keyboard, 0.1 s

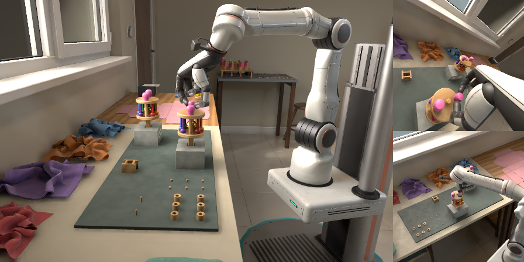R -10 223 968, 1 100 0, -66 0 75, 13, tips 24 41 155, 25 88 157, 9 64 90, -14 60 80, -31 60 73. Base. Camera 410, 0 30 95, 100 -1 0

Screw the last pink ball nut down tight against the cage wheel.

> q9 z5 thumb 0 1 0 middle 0 0 4 ring 0 -3 3 little 1 -2 5
